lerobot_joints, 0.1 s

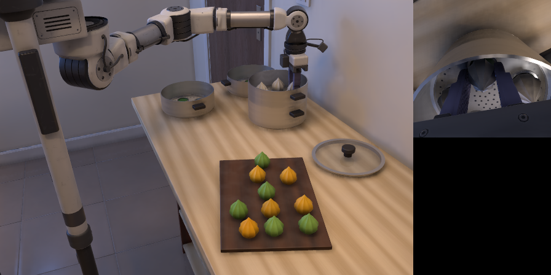R joints -37 93 92 69 86 88 -15, 875 25 98, 0 -1 -100, -30 -95 0, 32. Torso joints 668. Base. Camera 94 -1033 644, 35 80 -48, 90 -43 -6
{"j1.pos": -36.6, "j2.pos": 93.1, "j3.pos": 92.5, "j4.pos": 68.5, "j5.pos": 86.0, "j6.pos": 88.5, "j7.pos": -14.6, "grip.pos": 29, "t1.pos": 668.4, "forward.pos": 0.0, "left.pos": 0.0, "turn_left.pos": 0.0}

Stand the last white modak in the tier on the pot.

{"j1.pos": -36.6, "j2.pos": 92.5, "j3.pos": 92.9, "j4.pos": 68.7, "j5.pos": 86.4, "j6.pos": 87.8, "j7.pos": -14.6, "grip.pos": 27, "t1.pos": 668.5, "forward.pos": -0.2, "left.pos": 0.0, "turn_left.pos": 0.0}
